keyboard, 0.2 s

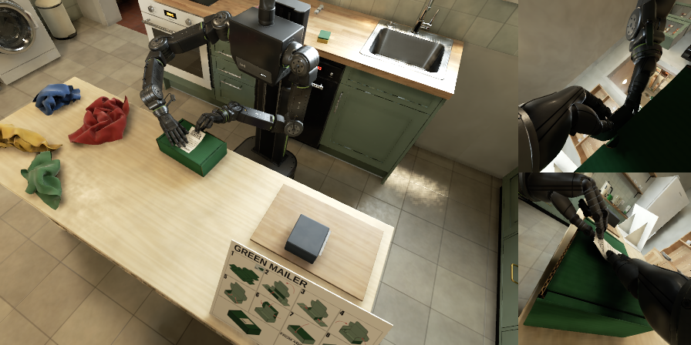R -312 903 835, 14 99 -8, 59 -15 -79, 28, tips 46 87 62, 23 123 79, 4 134 79, -15 126 77, -34 104 71. L -216 853 830, -55 42 -72, 33 90 28, 0, tips 12 -34 105, 20 -45 106, 6 -43 106, -9 -35 49, -18 -35 45. Base. Camera 1769, 4 81 59, 100 -5 0

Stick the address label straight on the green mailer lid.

R> x15 index 0 -1 1 middle 0 -1 1 ring 0 -2 3 little 0 -2 2 L> thumb 0 2 0 index 0 -1 0 middle 0 -1 0
